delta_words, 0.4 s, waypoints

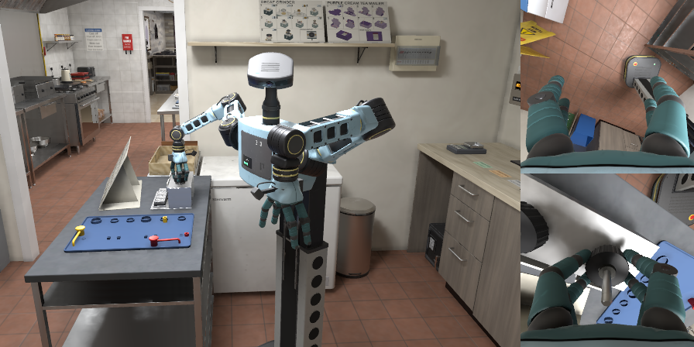R -387 675 1991, 0 100 0, 53 0 -85, 41, tips 19 -28 132, 19 29 132, -19 29 132, -19 -29 132. L 61 452 941, 0 100 0, -55 0 83, 112, tips 19 66 131, 19 -66 131, -19 -66 131, -19 66 131. Base. Camera 820, 0 31 95, 100 -1 0

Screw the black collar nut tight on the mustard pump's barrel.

R right 0 cw 52 close 19t500532485i500454475m500453473r500546474 L right 0 B500500500
